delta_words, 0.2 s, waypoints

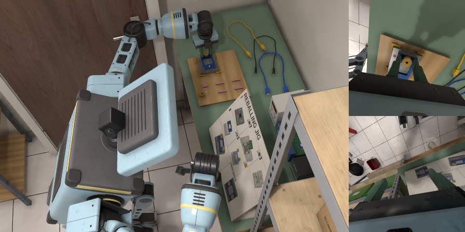R 4 1265 482, 0 100 0, -2 0 100, 110. L 28 1446 1247, 1 100 -1, 96 -1 29, 31. Base. Camera 2363, -7 85 53, 100 9 0

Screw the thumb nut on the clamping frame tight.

R right 0 L right 0 tipnear 1 ccw 29
